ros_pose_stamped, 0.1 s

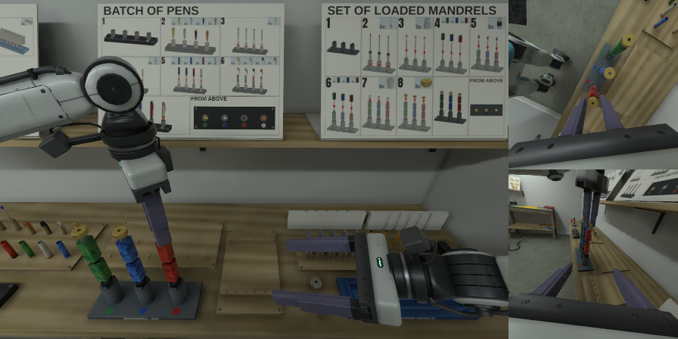R 422 -35 1000, 23 91 -34, 97 -24 0, 100. L 446 203 1054, 0 0 -100, 76 65 0, 34. Base. Head 4 31. Camera 160 7 1367, 85 6 -52, 7 -100 0
right_pose: {position: {x: 0.4224, y: -0.0352, z: 0.9999}, orientation: {x: -0.646, y: -0.502, z: -0.453, w: 0.354}}
right_gripper: {position: 0.0997}
left_pose: {position: {x: 0.4456, y: 0.2031, z: 1.0540}, orientation: {x: 0.419, y: 0.908, z: 0.001, w: 0.000}}
left_gripper: {position: 0.0338}
base: {forward: 0.0000, left: 0.0000, turn_left: 0.000}
head: {pan: 0.072, tilt: 0.542}

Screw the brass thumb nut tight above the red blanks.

right_pose: {position: {x: 0.4223, y: -0.0352, z: 0.9999}, orientation: {x: -0.646, y: -0.502, z: -0.453, w: 0.354}}
left_pose: {position: {x: 0.4449, y: 0.2030, z: 1.0538}, orientation: {x: 0.393, y: 0.919, z: 0.001, w: 0.000}}
left_gripper: {position: 0.0346}
